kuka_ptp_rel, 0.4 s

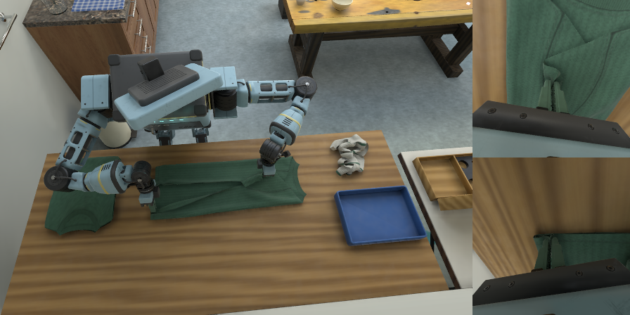R joints 99 33 -85 128 50 -97 1, 436 -98 27, 38 0 -93, -93 0 -38, 4. L joints 125 96 -108 136 81 -82 -50, 313 411 32, -1 0 -100, 100 -1 -1, 4. Torso joints 370. Base. Camera 858 216 1172, -49 5 -87, 9 100 1

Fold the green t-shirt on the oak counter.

R: PTP_REL {A1 0.04, A2 -0.01, A3 0.03, A4 0.02, A5 0.04, A6 -0.05, A7 0.01}
R: GRIP(0.0)
L: PTP_REL {A1 0.20, A2 0.04, A3 -0.11, A4 0.02, A5 0.03, A6 -0.06, A7 -0.02}
L: GRIP(0.0)
